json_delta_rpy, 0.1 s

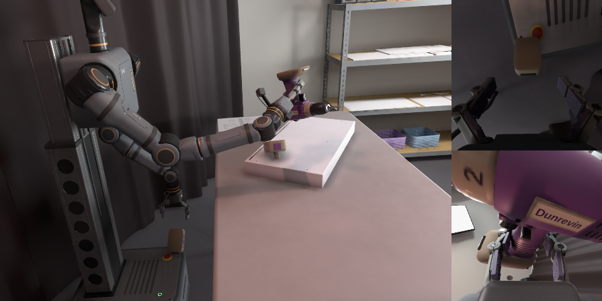R 721 0 1063, 57 73 38, -48 67 -57, 48. L 198 187 423, -2 -6 -100, -98 19 1, 106. Camera 469 -1219 1357, -1 92 -39, 100 -2 -6

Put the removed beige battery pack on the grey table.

{"right": {"position": {"x": 0.6, "y": -0.2, "z": -7.8}, "grip": 0.31}, "left": {"position": {"x": 0.0, "y": -0.1, "z": -7.7}}}
